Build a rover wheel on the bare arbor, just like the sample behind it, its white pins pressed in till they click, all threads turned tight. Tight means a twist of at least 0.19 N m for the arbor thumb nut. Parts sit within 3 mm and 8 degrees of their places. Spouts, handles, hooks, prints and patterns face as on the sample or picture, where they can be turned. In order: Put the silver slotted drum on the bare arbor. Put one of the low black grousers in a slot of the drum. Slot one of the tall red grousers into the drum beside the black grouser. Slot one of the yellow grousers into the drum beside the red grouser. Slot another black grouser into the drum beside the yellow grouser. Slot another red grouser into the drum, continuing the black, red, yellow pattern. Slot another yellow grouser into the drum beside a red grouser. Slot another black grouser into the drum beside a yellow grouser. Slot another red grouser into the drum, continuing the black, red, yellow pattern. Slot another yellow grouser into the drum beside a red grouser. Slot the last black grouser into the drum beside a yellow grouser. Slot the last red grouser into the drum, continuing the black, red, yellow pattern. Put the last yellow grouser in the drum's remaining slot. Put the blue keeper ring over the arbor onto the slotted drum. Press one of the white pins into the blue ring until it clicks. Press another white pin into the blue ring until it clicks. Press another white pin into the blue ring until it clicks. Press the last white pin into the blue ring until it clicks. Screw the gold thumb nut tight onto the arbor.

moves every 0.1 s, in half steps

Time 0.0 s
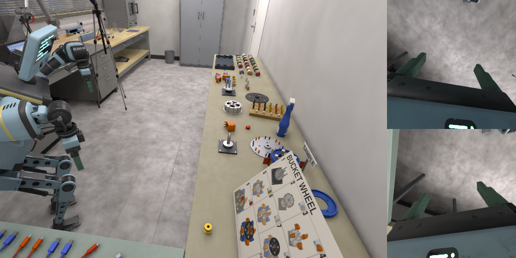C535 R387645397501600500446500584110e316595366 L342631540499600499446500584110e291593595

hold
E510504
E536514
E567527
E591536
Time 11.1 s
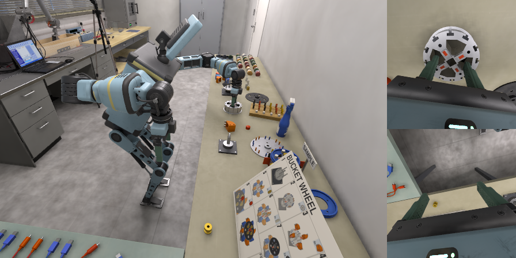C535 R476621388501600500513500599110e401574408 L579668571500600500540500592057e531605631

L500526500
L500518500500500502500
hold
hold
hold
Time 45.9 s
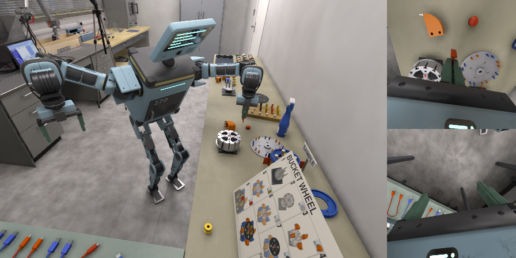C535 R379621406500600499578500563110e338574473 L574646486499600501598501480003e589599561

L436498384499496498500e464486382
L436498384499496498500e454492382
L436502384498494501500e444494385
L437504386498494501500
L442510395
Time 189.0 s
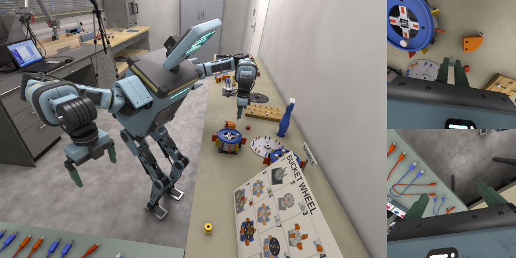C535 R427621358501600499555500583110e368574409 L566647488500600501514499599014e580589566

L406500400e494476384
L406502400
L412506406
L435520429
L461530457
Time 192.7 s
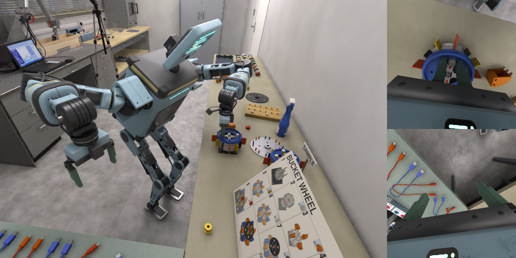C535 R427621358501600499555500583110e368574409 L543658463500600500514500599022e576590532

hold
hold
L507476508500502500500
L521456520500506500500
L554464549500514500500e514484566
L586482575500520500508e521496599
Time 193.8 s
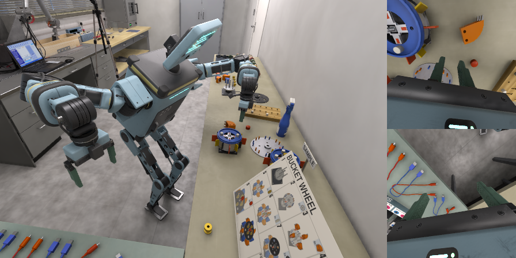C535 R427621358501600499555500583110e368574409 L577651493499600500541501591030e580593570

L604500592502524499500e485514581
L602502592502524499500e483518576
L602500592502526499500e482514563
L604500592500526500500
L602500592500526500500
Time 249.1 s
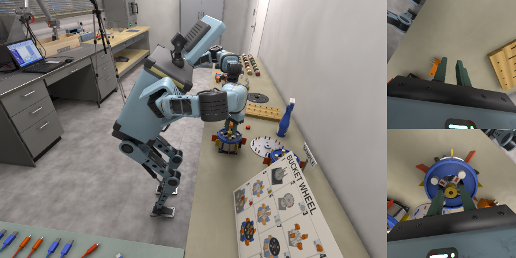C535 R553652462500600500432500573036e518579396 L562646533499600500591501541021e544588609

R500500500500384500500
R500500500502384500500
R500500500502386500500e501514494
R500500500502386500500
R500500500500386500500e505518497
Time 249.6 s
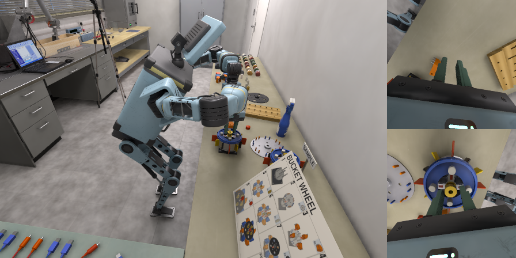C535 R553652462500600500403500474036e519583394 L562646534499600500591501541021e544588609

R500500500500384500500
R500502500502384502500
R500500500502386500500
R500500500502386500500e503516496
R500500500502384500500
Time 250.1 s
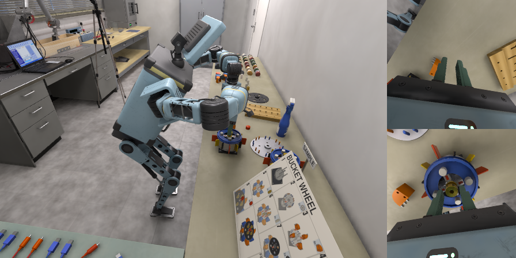C535 R553652462500600500478500402036e520587394 L562646534499600500591501541021e544588609

R500500500502384500500
R500500502502384500500e502510498
R500500500500396500500
R500500500500414500500
R500500500502442500464
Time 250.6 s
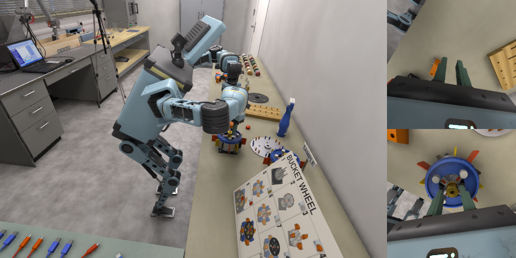C535 R553652462500600499569500428036e520589394 L562646534499600500591501541021e544588609

R500500500502474500500
hold
hold
hold
hold
R495500503500528500500e502506500
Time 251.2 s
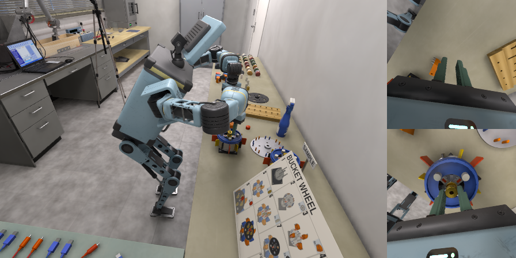C535 R554652461500600500576500435027e520589393 L562646533499600500591501541021e544588609

R495500503500558500500
R495500503500582500500
R495500503498598500500e500492502
R495500503498608500500
R495500503498610500500
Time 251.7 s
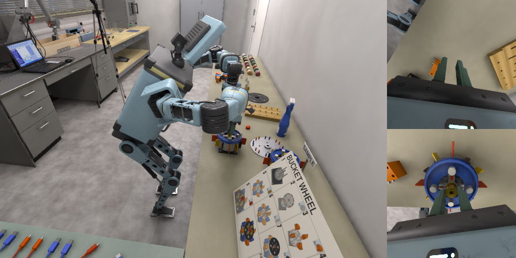C535 R554652461500600501502501400027e520588393 L562646533499600500591501541021e544588609

R495500503498610500500e499488504
R495500503496608501500
R495500503498608502500
R495500503498610502500e503488509
R495500503498610502500
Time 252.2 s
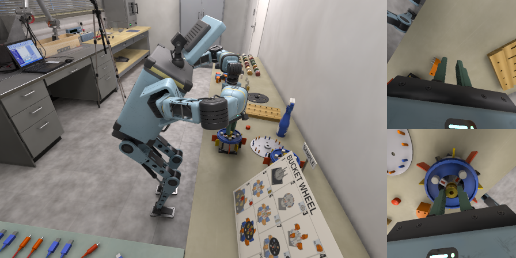C535 R554652461501600501417502445027e519585393 L562646533499600500591501541021e544588609

R497500504497610504500e505490509
R497500504497610504500
R497498504497610504500
R497498504499610504500e501484508
R497498504500608502500
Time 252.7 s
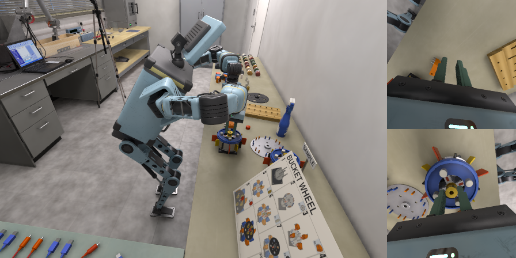C535 R553652461501600500409501541027e518581395 L562646533499600500591501541021e544589609

R497498504500608502500e501490506
R497498504500610502500
R499498504500610502500
R499498504500610502500e499486506
R499498504500610500500
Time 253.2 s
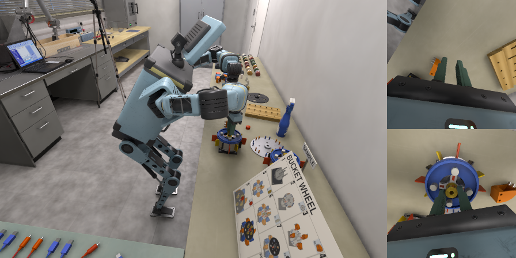C535 R553652461500600500486500599027e518578397 L562646533499600500591501541021e544589609

R500498502500610500500
R500498502498610500500e497482506
R500498502498606500500
R500500500500478500500
hold
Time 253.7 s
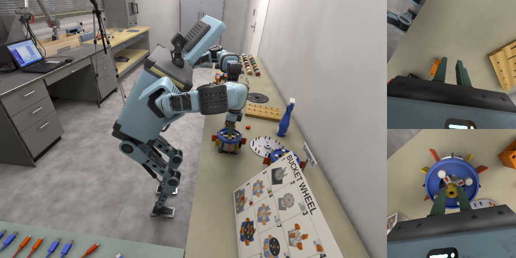C535 R553652462500600500532500595026e518574398 L562646534499600500591501541021e544588609

hold
hold
hold
R500500500500508500500
R500500500500516500500
hold
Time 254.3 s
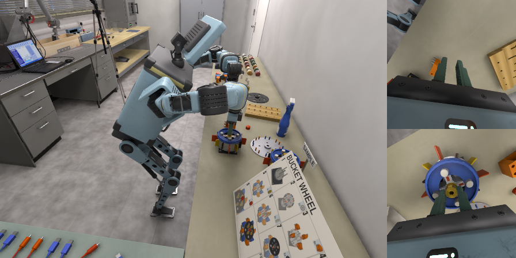C535 R553652462500600500529500596026e518575398 L562646534499600500591501541021e544588609

hold
hold
R500500500500502500510
hold
hold
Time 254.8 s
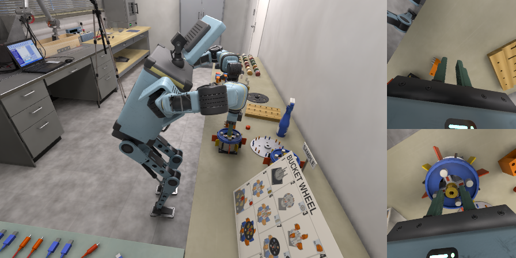C535 R553652462500600500531500595036e518575398 L562646534499600500591501541021e544588609

hold
hold
hold
R500472498
R500444490
R495430457
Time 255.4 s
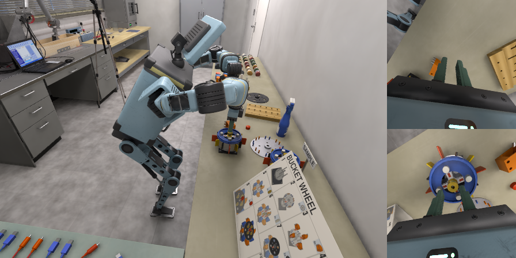C535 R553645460500600500531500595036e515572397 L562646534499600500591501541021e544588609

R490436417502500500524e429512439
R488460389e417536425
R486486378e418550431
R489498399e434546448
R492502430e457534468
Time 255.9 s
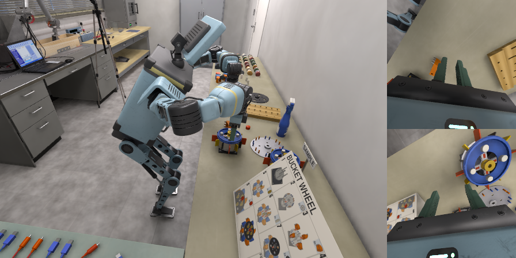C535 R550637432500600501531499595060e495581380 L562646533499600500591501541021e544589609

R496502463e480518486
hold
hold
hold
hold
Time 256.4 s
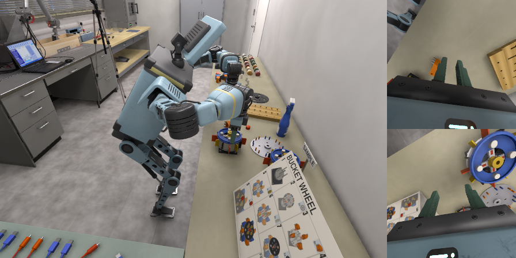C535 R550637429500600501531499595060e492583378 L562646534499600500591501541021e544589609

R500500500
hold
hold
hold
hold
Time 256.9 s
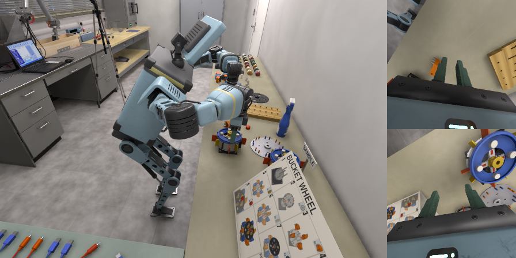C535 R550637429500600501531499595060e492583378 L562646534499600500591501541021e544589609

done
